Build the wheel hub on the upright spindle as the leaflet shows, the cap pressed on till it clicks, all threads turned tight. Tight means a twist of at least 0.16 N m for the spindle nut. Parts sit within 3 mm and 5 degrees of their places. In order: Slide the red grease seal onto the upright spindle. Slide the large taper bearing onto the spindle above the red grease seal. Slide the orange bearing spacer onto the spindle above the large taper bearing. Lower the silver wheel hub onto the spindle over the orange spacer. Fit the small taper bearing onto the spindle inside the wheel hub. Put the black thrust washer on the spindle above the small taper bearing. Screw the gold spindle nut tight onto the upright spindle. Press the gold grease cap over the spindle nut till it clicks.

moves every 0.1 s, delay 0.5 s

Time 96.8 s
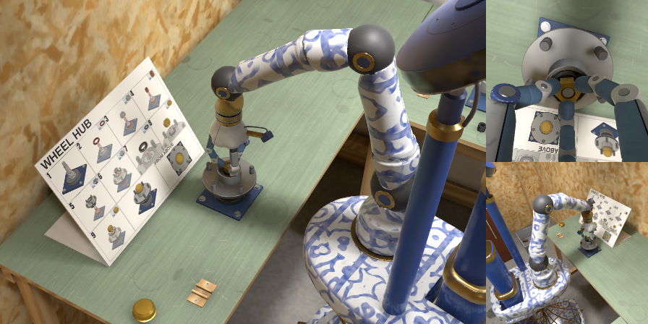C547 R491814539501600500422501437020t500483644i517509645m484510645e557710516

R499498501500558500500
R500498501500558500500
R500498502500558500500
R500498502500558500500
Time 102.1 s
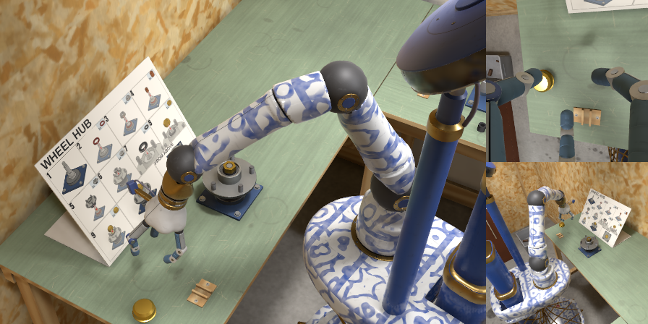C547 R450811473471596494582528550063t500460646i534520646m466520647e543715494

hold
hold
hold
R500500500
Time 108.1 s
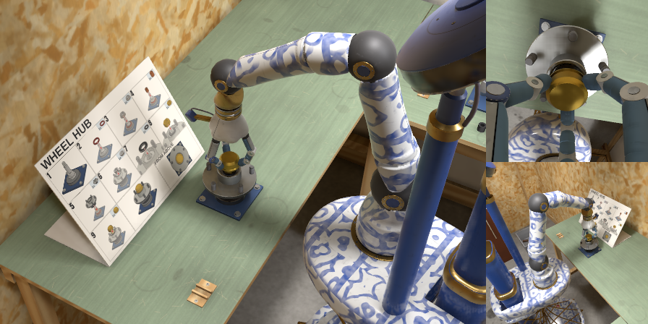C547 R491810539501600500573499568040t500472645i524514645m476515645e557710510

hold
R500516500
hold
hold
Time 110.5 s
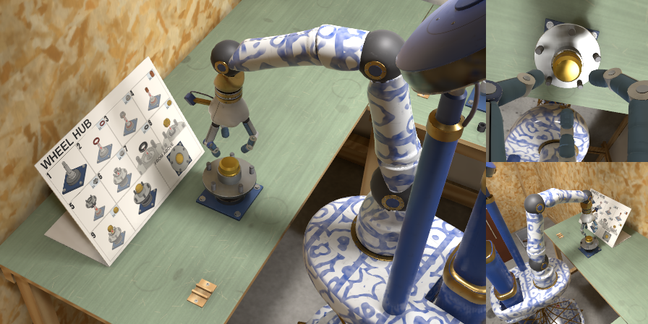C547 R491794539500600500573500568059t500462646i532518646m468519646e562708508

hold
hold
hold
hold
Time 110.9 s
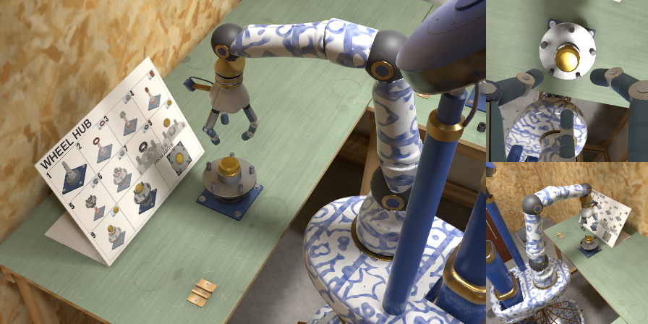C547 R491786539500600500572500569061t500462646i533519646m467519646e565708507

hold
hold
hold
hold
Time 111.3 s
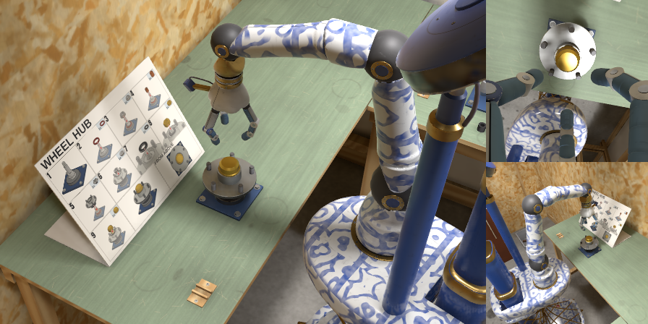C547 R491786539500600500572500569061t500462646i534520646m467519646e565708507

hold
hold
hold
hold
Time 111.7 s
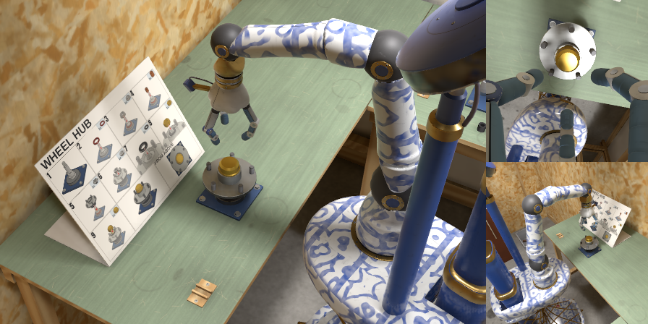C547 R491786539500600500572500569061t500462646i534520646m467519646e565708507

done
